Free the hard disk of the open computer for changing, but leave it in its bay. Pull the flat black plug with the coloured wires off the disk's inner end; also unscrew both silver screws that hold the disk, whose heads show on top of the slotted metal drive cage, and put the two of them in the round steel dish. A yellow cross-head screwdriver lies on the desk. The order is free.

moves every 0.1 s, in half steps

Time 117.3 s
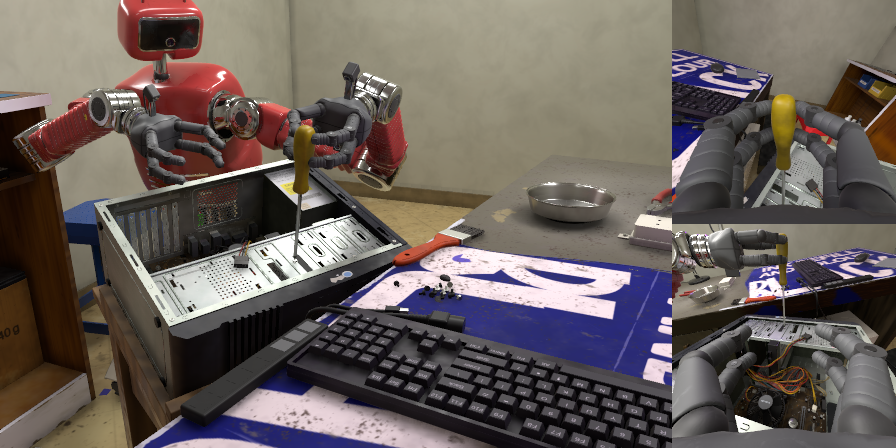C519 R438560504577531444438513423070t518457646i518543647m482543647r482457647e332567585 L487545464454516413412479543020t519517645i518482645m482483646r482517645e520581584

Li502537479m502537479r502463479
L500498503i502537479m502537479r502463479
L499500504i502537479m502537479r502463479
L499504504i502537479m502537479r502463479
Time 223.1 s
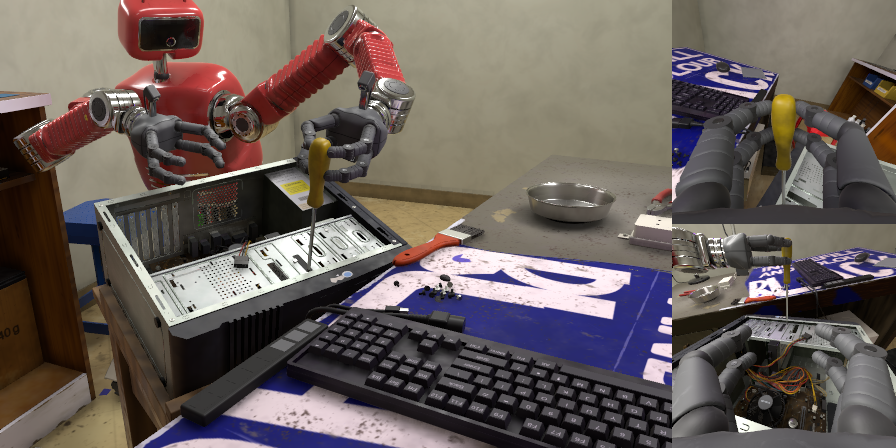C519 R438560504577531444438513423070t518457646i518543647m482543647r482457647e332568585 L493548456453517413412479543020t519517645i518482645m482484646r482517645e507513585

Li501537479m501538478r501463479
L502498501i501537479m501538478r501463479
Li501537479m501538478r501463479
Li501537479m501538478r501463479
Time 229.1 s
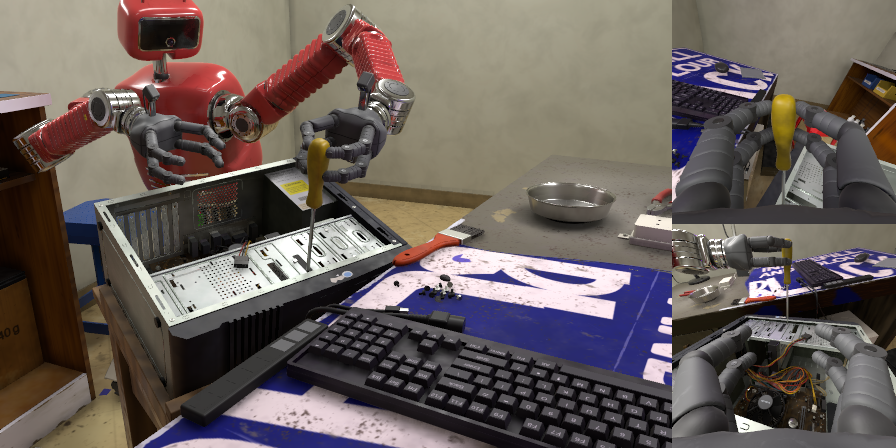C519 R438560504577531444438513423070t518457646i518543647m482543647r482457647e332568585 L493549456453517413412479543020t518517645i518482645m482483646r482517646e506512584

L499504504500496500500i502537479m502538477r502463479
L499504504500492497500i502537479m502538477r502463479
L498504503501488496500i502537479m502538477r502463479
L499504502502484497500i502537479m502538477r502463479e501490513
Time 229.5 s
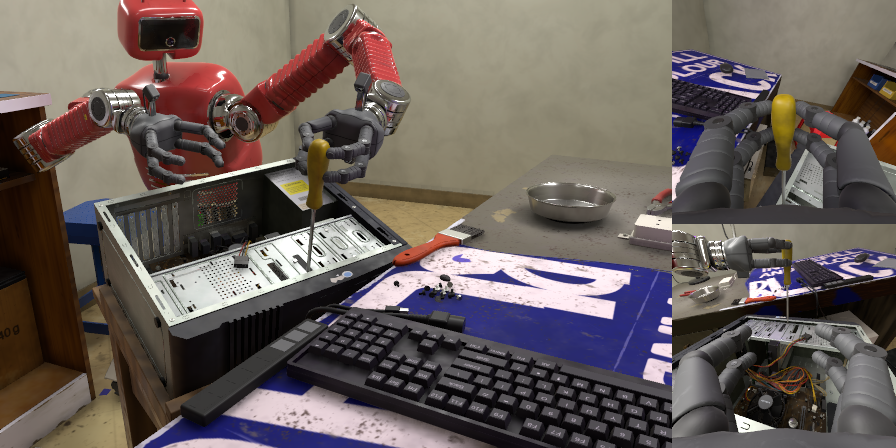C519 R438559504577531444438513423070t518457646i518543647m482543647r482457647e332568585 L492549456458517411410480539020t518517645i518482645m482484646r482517645e507512586

L499504504503482495500i502537479m502538477r502463479
L499504504503484495500i502537479m502538477r502463479
L500504503503484495500i502537479m502538477r502463479
L503504500502482497500i502537479m502538477r502463479
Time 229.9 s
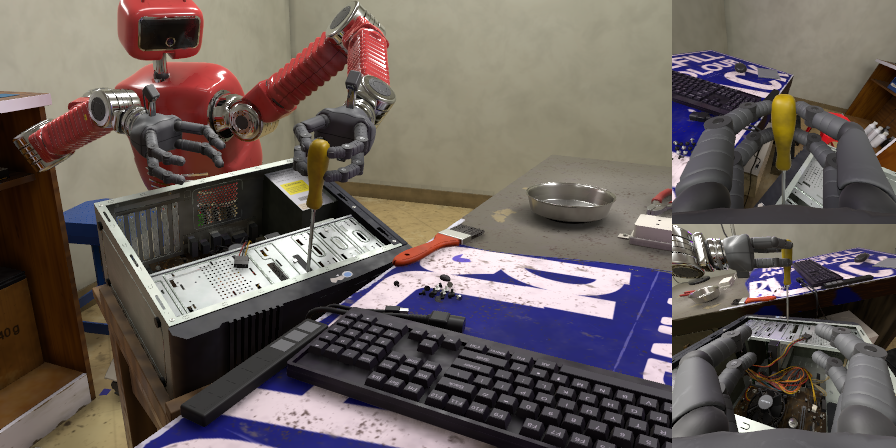C519 R438560504577531444438513423070t518457646i518543647m482543647r482457647e332568585 L492549456469520407406483528020t518517645i518482645m482484646r482517645e508511589

L500506503503482495500i502537479m502538477r502463479
L500512507505484496500i502537479m502538477r502463479e574606524
L497510505505486496500i502537479m502538477r502463479e578650511
L496508499505482493500i502537479m502538477r502463479e559660490
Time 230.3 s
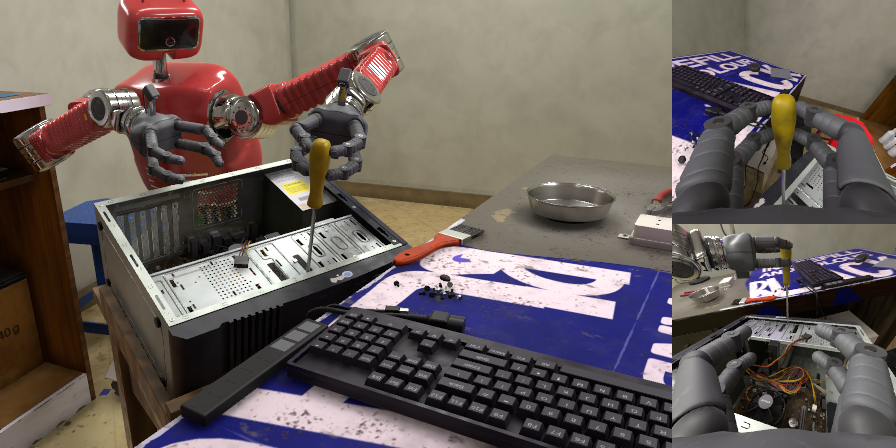C519 R438559504577531444438513423070t518457646i518543647m482543647r482457647e332568585 L493549457481522404403485516020t519517645i518482645m482484646r482517646e521529593

L491508499506476492500i502537479m502538477r502463479e528620478
L492506501506472492500i502537479m502538477r502463479e504566473
L497506500505472493500i502537479m502538477r502463479e494530474
L499506502505470493500i502537479m502538477r502463479e490508476
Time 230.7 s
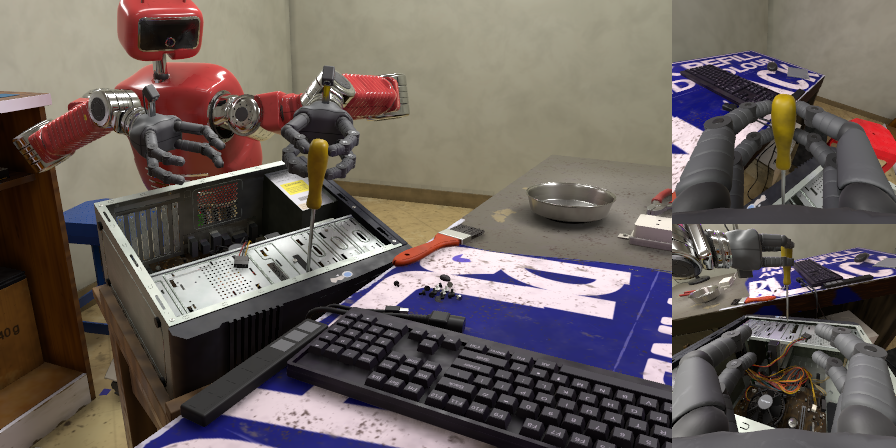C519 R438560504577531444438513423070t518457646i518543647m482543647r482457647e332568585 L492549457499525403401490499020t519517645i518482645m482484646r482517646e524545589

L499506502505470493500i502537479m502538477r502463479e485478480
L497506500506466492500i502537479m502538477r502463479e470432476
L494506501505460489500i502537479m502538477r502463479e451398470
L490504500507458487500i502537479m502538477r502463479
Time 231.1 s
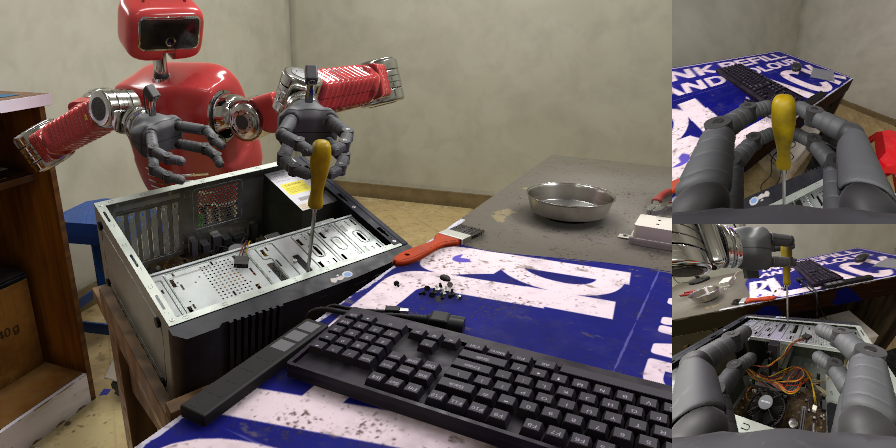C519 R438559504577531444438513423070t518457646i518543647m482543647r482457647e332568585 L492549457523527407403496475020t519517645i518482645m482484646r482517646e518533584

L493506500507464490500i502537479m502538478r502463479
L496506499505476493500i502537479m502538477r502463479e452448471
L499506502502486497500i502537479m502538477r502463479
Li502537479m502538477r502463479
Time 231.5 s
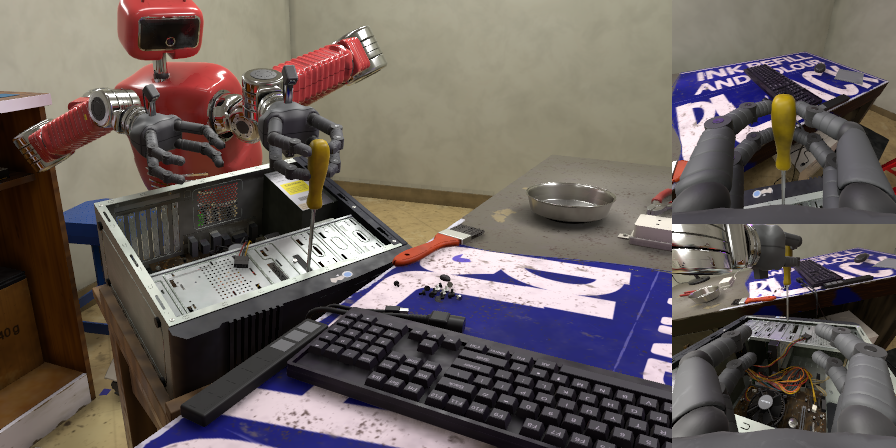C519 R438559504577531444438513423070t518457646i518543647m482543647r482457647e332568585 L491549456542527413410502457020t519517645i518482645m482483646r482517645e508521578

Li502537479m502538477r502463479
Li502537479m502538477r502463479
L500504503i502537479m502538477r502463479
L502500501i502537479m502538477r502463479
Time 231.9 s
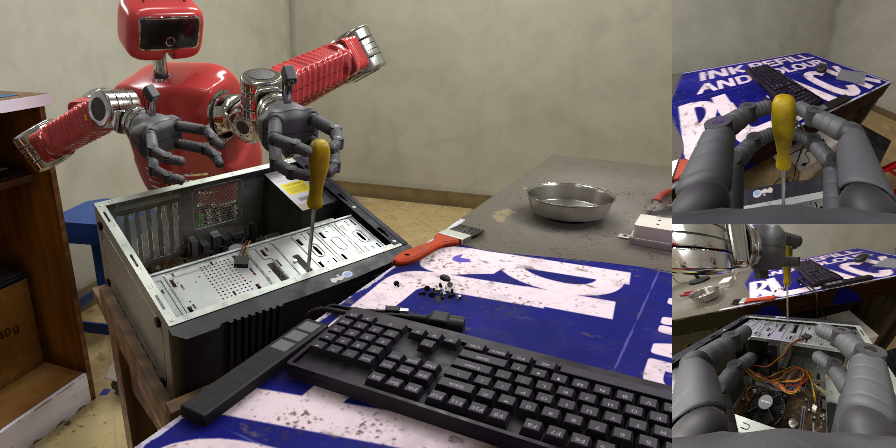C519 R438559504577531444438513423070t518457646i518543647m482543647r482457647e332568585 L492549456542527414410502457020t519517645i518482645m482484646r482517645e508521578

L503494500502502501500i502537479m502538477r502463479
L504492501499516504500i502537479m502538477r502463479
L507490505496530509500i502537479m502538477r502463479
L508492506493540513500i502537479m502538477r502463479
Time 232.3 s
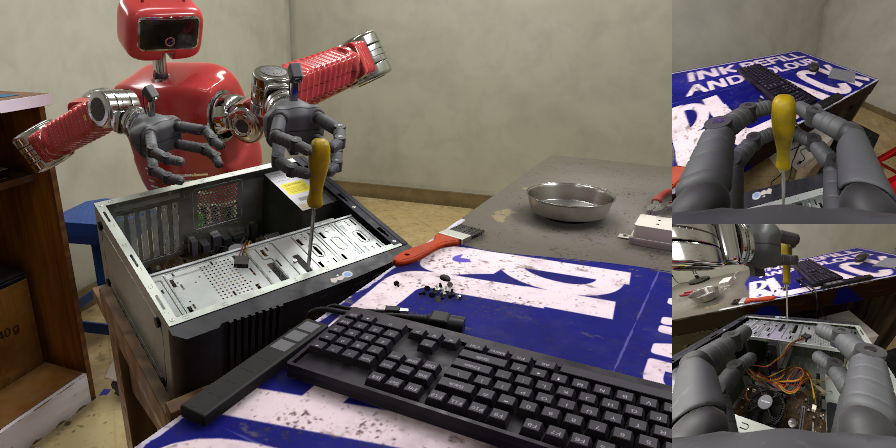C519 R438559504577531444438513423070t518457646i518543647m482543647r482457647e332568585 L492548456532528410406499466020t518517645i518482645m482484646r482517646e513526582

L505494503495542511500i502537479m502538477r502463479e558586539
L502496504496536509500i502537479m502538477r502463479
L500496503495528507500t499474487i502537479m502538477r502463479e523532524
L500494503497522505500i502537479m502538477r502463479
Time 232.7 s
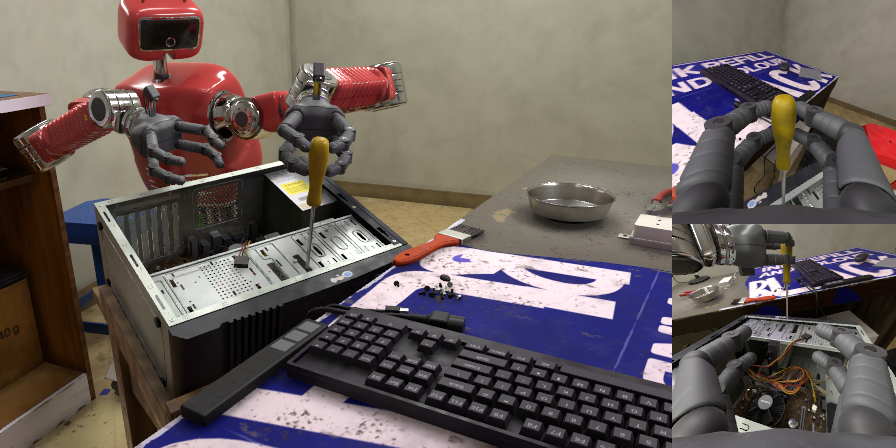C519 R438560504577531444438513423070t518457646i518543647m482543647r482457647e332568585 L492548457506526404401491492020t518517645i518482645m482483646r482517646e522539588

L503496502497518505500i502537479m502538477r502463479
L504500501498518506500i502537479m502538477r502463479e506502512
L504500501498518506500i502537479m502538477r502463479
L503496502498518506500i502537479m502538477r502463479
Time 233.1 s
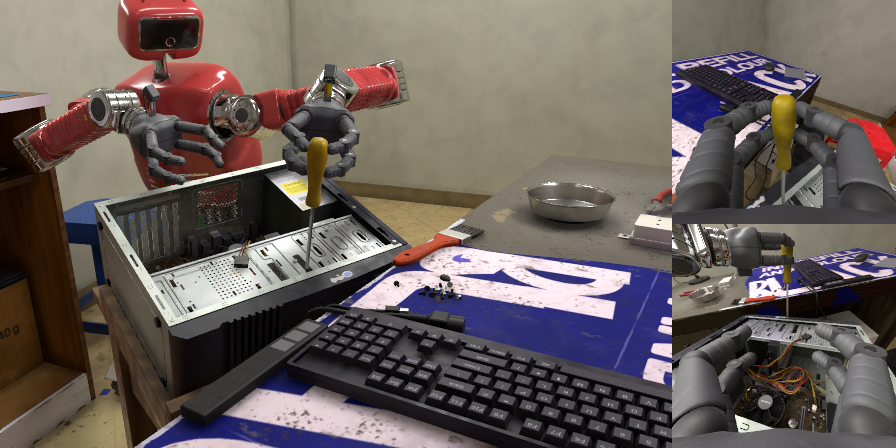C519 R438560504577531444438513423070t518457646i518543647m482543647r482457647e332568585 L492548456492525403401488505020t518517645i518482645m482483646r482517646e523538591

L503498502499518504500i502537479m502538477r502463479
L503498502498518503500i502537479m502538477r502463479e474422509
L510496500495516504500i502537479m502538477r502463479
L507492500495518507500i502537479m502538477r502463479e414364483
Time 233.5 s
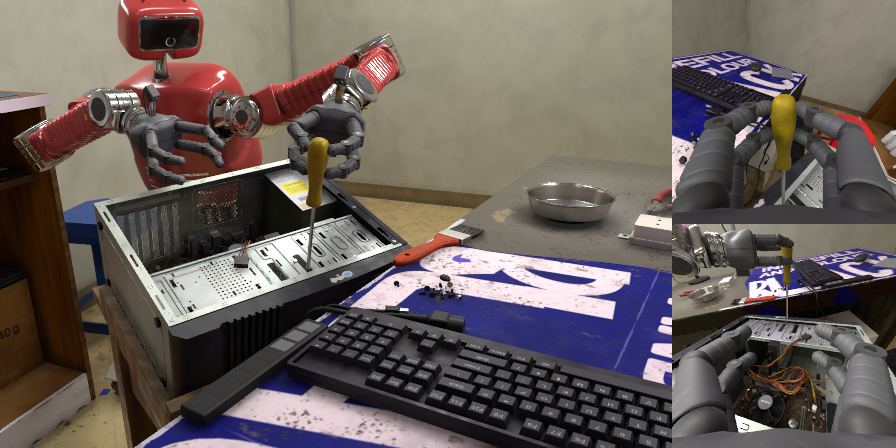C519 R438559504577531444438513423070t518457646i518543647m482543647r482457647e332568585 L492548456479522405403485518020t518517645i518482645m482483646r482517646e518523593

L504494498496528509500i502537479m502538477r502463479e414396466
L497496500496540509500i502537479m502538477r502463479e451466458
L504504501497540510500i502537479m502538477r502463479e491520464
L506504502498524506500i502537479m502538477r502463479
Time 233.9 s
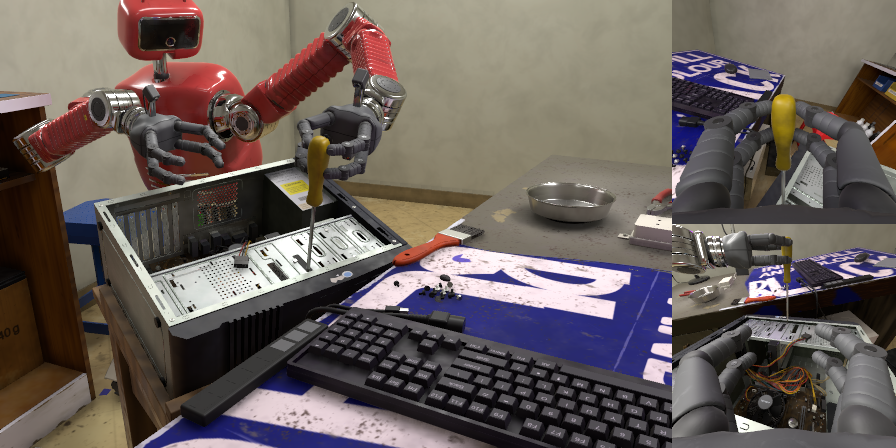C519 R438560504577531444438513423070t518457646i518543647m482543647r482457647e332568585 L493548456457518412411480540020t518517645i518482645m482483646r482517646e507512586

L502500501i502537479m502538477r502463479
Li502537479m502538477r502463479
Li502537479m502538477r502463479
Li502537479m502538477r502463479
